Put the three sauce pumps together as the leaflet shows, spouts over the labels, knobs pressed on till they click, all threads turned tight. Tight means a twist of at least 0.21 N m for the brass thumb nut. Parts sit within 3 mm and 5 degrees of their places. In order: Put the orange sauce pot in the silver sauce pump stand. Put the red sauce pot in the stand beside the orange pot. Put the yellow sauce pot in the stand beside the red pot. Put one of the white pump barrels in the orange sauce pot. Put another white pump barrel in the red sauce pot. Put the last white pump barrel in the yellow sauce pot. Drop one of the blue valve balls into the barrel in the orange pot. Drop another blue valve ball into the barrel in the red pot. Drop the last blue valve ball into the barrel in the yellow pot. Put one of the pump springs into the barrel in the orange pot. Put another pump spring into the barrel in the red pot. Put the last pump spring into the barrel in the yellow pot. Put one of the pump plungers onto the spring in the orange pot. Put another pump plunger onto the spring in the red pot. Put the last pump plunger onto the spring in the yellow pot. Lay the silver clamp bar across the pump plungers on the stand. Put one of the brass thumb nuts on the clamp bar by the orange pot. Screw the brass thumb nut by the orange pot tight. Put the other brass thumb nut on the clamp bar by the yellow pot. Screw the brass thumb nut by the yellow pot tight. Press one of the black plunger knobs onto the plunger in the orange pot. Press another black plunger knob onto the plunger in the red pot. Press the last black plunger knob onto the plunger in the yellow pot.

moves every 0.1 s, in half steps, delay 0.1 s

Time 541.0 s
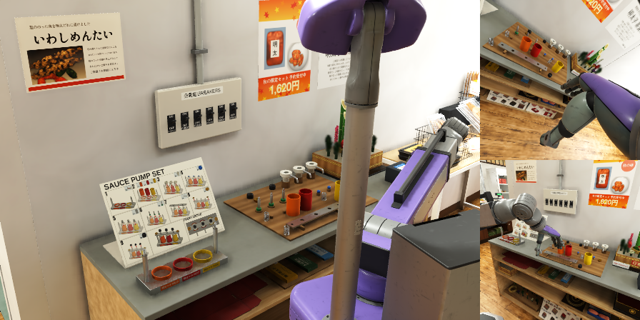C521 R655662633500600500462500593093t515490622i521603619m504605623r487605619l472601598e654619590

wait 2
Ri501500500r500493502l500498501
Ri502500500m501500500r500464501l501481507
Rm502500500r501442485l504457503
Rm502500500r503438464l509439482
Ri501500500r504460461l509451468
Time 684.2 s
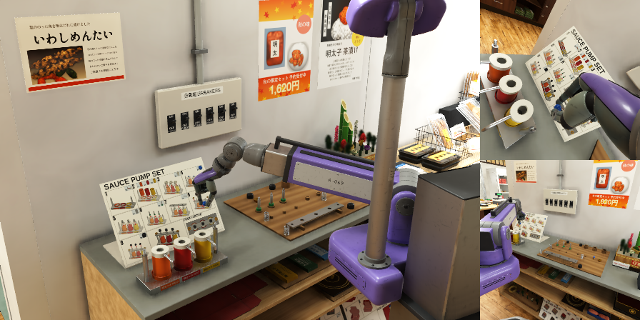C521 R469678617501600500406501535000t516536622i516560622m507532570r492528564l483531556e520631603

R454514433500482502500
R456518435500482502500
R457522439498482500500
R465530448498484500500
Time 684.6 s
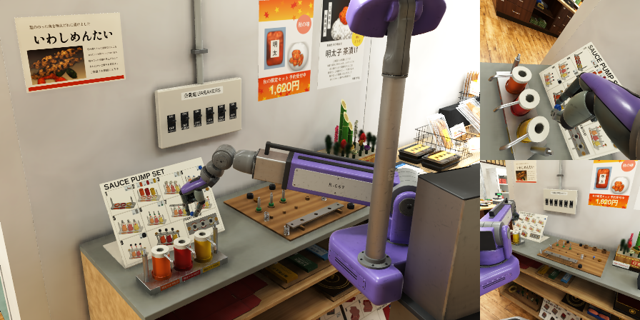C521 R460681603501600501403500523000t516536622i516560622m507532570r492528564l483531556e513634595

R470534458498488502500
R480536469498492502500
R489538481500494502500
R494538492
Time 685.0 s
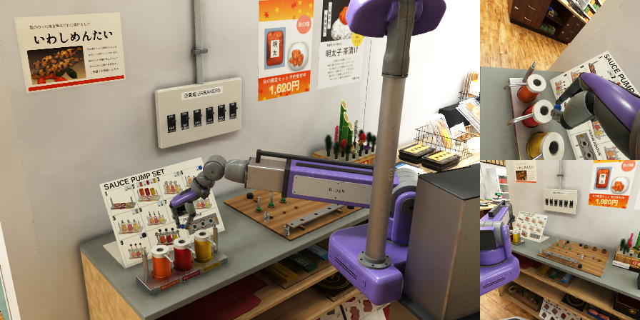C521 R454688594501600500401501514000t516536622i516560622m507532570r492528564l483531556e507639590

R500538496
R502530500
R502522500
R502512500
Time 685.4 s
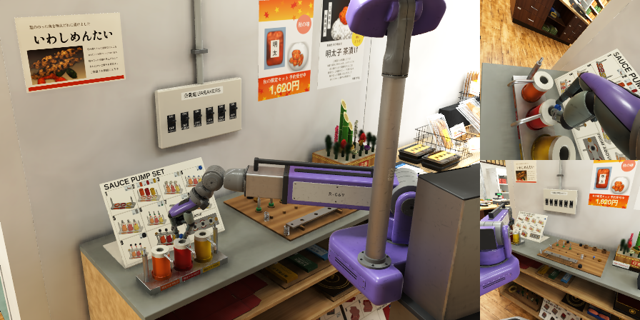C521 R453696593500600500401500513000t516536622i516560622m507532570r492528564l483531556e506646590

hold
hold
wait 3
R502496502
hold
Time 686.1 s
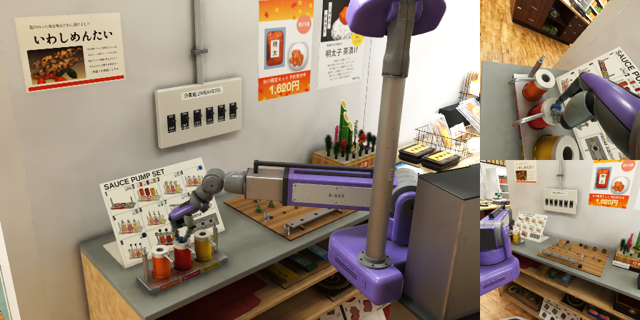C521 R453697593500600500401500513000t516536622i516560622m507532570r492528564l483531556e506647589

R502498502
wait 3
Rt501508497i501494498r500500499
R502500500t500499500i500499500r500500501
Ri500501500r499500500
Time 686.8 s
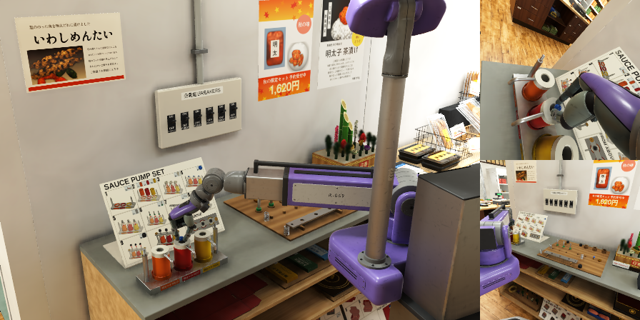C521 R453697593500600500401500513000t516535622i516560622m507532570r493528564l483531556e506647590

R502496500r500500499
R502490500t500500499i500501500r500500499
R502486502t500499500i500501500
R502480502t500495500i499505501m500500501r500500501l500500501
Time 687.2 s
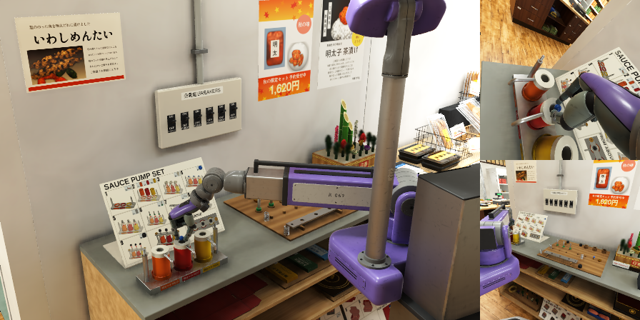C521 R453697593500600500401500513000t516533622i516562622m507532570r493528564l483531556e506647590

R502476500t500492500i499509501m500500503r499501506l500500502
R502482500i499507501m500502511l499500508
R502492500m500501508r499503507l500499508
Rm500501508r500501505l499501510
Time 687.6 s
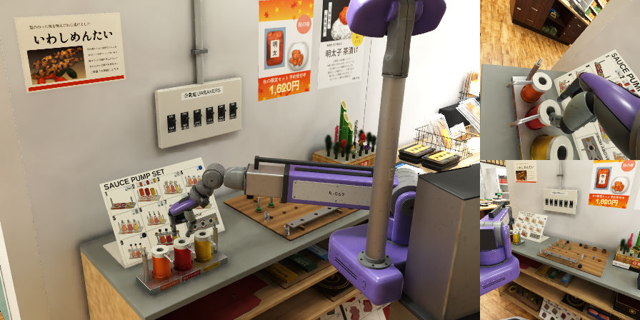C521 R453693593500600500401500513010t516526622i515570623m507533576r492529570l483531561e506644590

Rm500501506
Rr500501503
R504486504t500501500i500499500r499501503
R509466511500502500500m499502503r499501503l501501502
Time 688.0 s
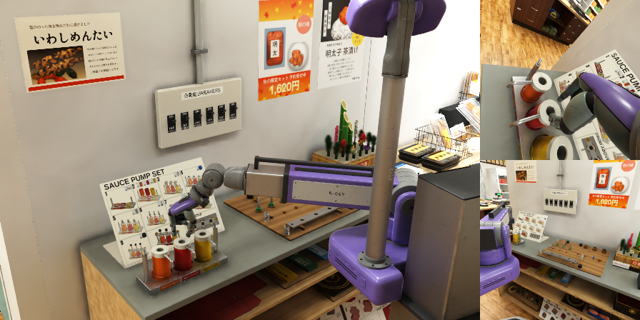C521 R453693593500600500401500513011t516525622i515570623m507534584r492531575l482532568e506644590

R522450527500506500500m499502503l501501502
R541442552500510500500r500500501
R558446576500514500500
R565456586500516500500l500500501
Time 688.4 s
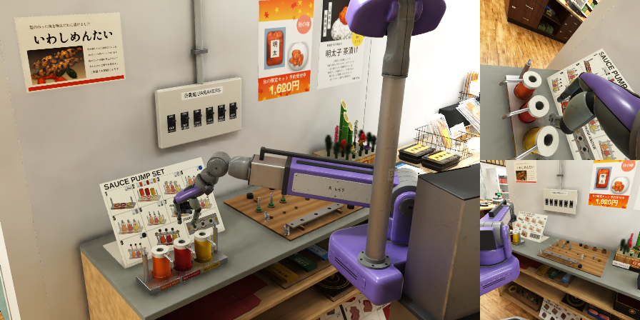C521 R458684600500600500402500517011t516526622i515569623m506536587r491531578l482532570e510637593

R569468592500516498500
R571476594500516498500
R572482596500518500500
R572486596500518500500
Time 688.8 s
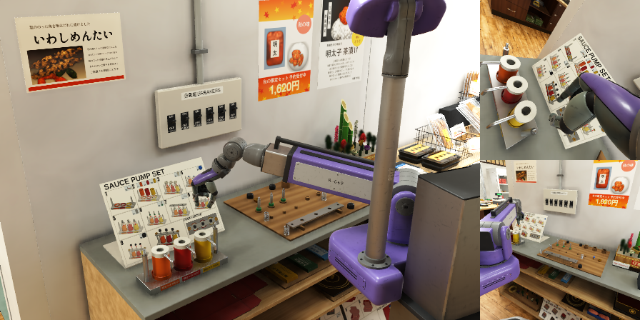C521 R471678618500600500404500528011t516526622i515569623m506536587r491531578l482532570e521632605

R572492598500518498500
R572496600502518498500
R570502600502518500500
R570504600502518500500
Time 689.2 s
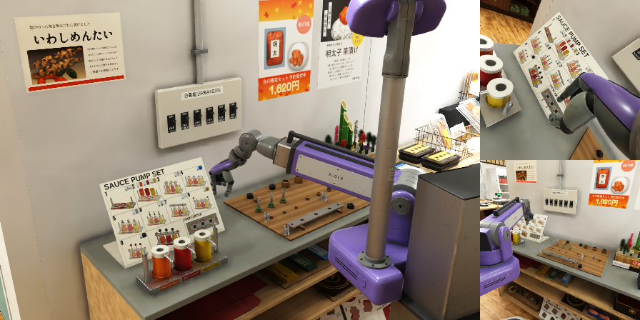C521 R485677638500600500408500540011t516526622i515569623m506536587r491531578l482532570e533630617

R572508598500518500500
R574510597500518498500
R577512595502518498500
R577512591502520498500
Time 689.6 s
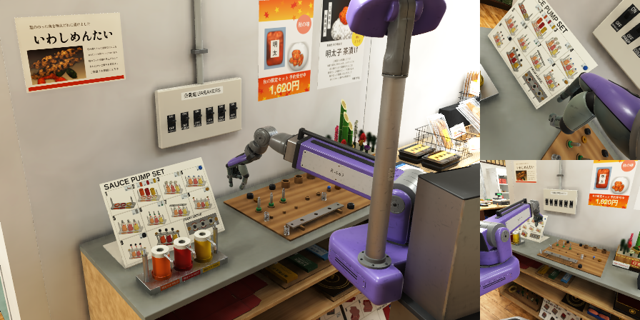C521 R499678657500600499414500550011t516526622i515569623m506536587r491531578l482532570e544632630

R579512589502520500500
R583510589500520500500
R585510587500522498500
R587508587502522498500
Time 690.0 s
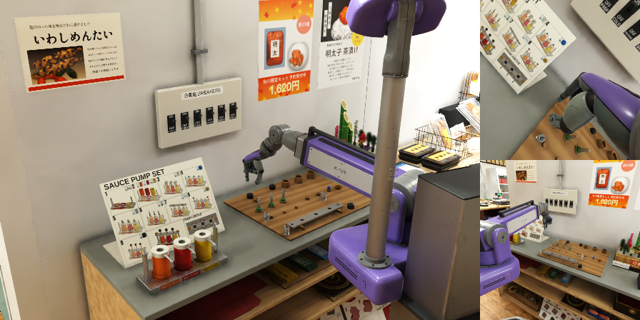C521 R515681675500600499421500561011t516526622i515569623m506536587r491531578l482532570e555634641

R585508585502522498500
R589506585502522500500
R589506581502524500500
R592506578502524498500
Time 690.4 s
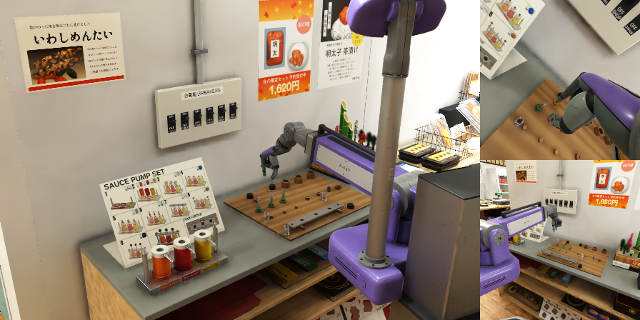C521 R532683691500600499431500573011t516526622i515569623m506536587r491531578l482532570e566635652

R594508576500524498500
R596508576500524498500
R594510576502524500500
R594512574502524498500
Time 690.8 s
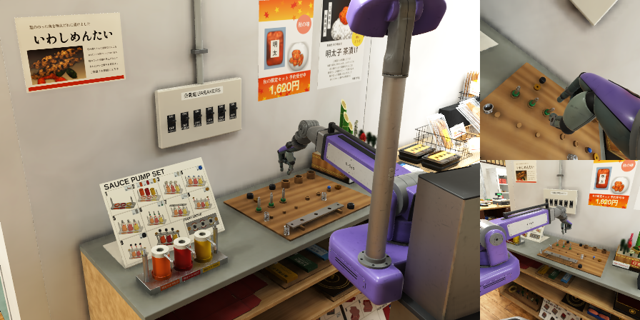C521 R550684707500600499444501583011t516526622i515569623m506536587r491531578l482532570e578637662

R594514572502526498500
R596518574500526498500
R596520574500524500500
R594524574502524500500
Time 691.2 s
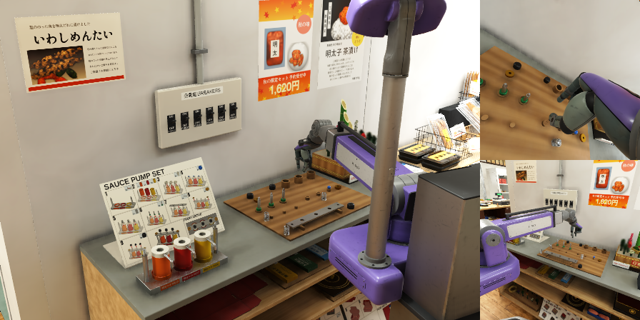C521 R568688721500600499459501591011t516526622i515569623m506536587r491531578l482532570e590639672

R592526572502524498500
R590530571502524498500
R590536573500524498500
R588542571502524500500
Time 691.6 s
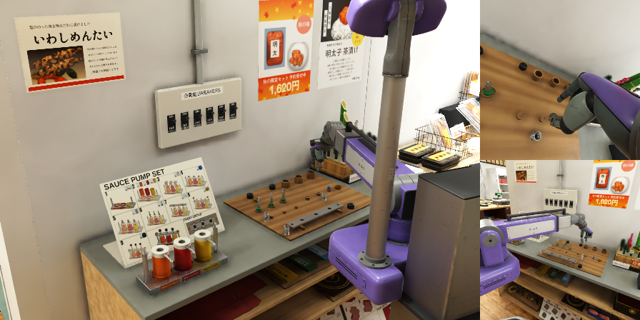C521 R584692733500600499472501596011t516526622i515569623m506536587r491531578l482532570e601643684

R580552565502522498500
R567562554502518498500
R546566539500512498500
R525560519
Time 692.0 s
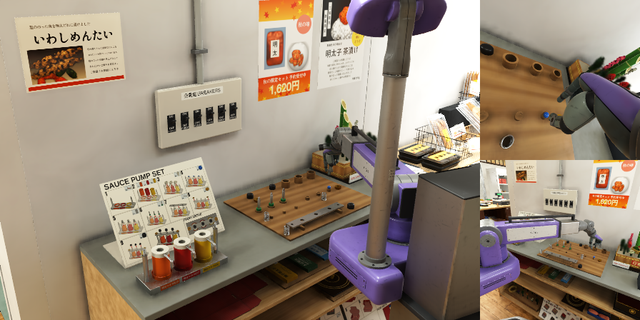C521 R601704747500600500487500599011t516526622i515569623m506536587r491531578l482532570e610651695

R508542506
hold
R500504500
hold
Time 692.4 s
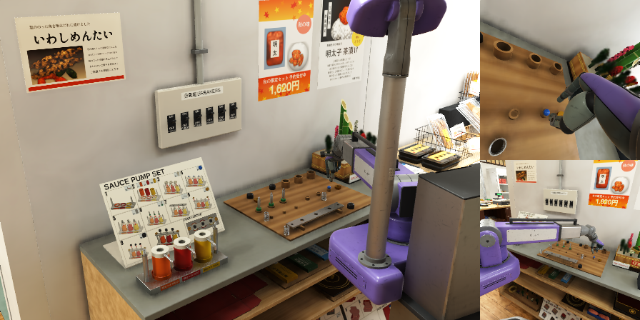C521 R603711749500600499488501599011t516526622i515569623m506536587r491531578l482532570e612659697

hold
R500498498
hold
R500498498
R498498496
hold
R500498498
